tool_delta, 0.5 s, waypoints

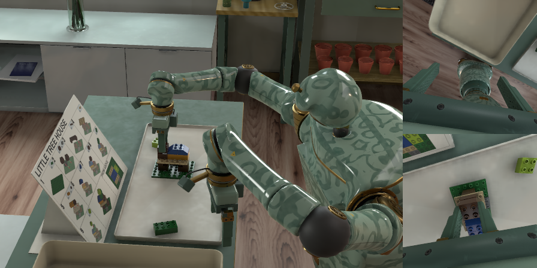R -113 1114 1769, -1 100 0, 11 0 99, 30. L 48 943 1171, 0 100 0, -18 0 98, 110. Base. Camera 2002, 0 52 86, 100 -1 0

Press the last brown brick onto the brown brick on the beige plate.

R499500510500500499470 L500500500500500500500 B500500500
